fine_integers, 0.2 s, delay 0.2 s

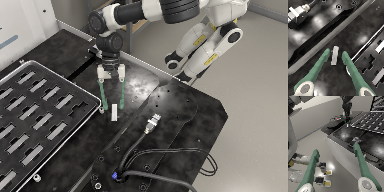R 447 -94 1147, -11 90 -42, 99 10 -4, 124. L 567 545 960, 6 47 -88, 99 -13 0, 44. Camera 589 1128 1752, -15 -60 -79, -98 20 3
44724,-9435,114679,-14437,-15497,-8746,12400,56749,54511,96038,-20756,-18249,-5270,4445

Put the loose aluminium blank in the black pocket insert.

44726,-9438,114673,-14437,-15496,-8746,12400,56669,54507,93260,-20758,-18240,-5271,4445
